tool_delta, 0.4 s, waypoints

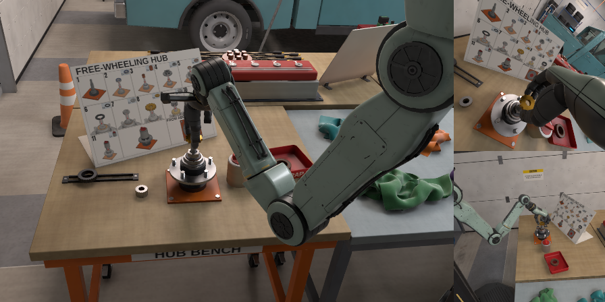R -47 604 956, 0 100 0, -15 0 99, 38, tips 19 28 149, 31 86 150, 8 86 150, -14 51 67. Camera 774, 4 56 83, 100 -7 0

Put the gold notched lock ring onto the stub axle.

R499499534500499500485t501512497i499494499m500493498r500500500
